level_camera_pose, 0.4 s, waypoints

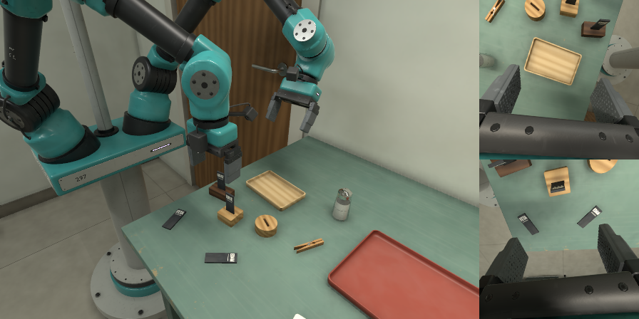R -55 335 507, 1 100 0, 76 -1 -65, 94. L 124 307 674, -37 83 -41, -75 0 66, 94. Camera 1313, 0 53 85, 100 0 0
R486584377501600500576499435094 L531577419463583459425500566094

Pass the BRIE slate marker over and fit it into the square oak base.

done
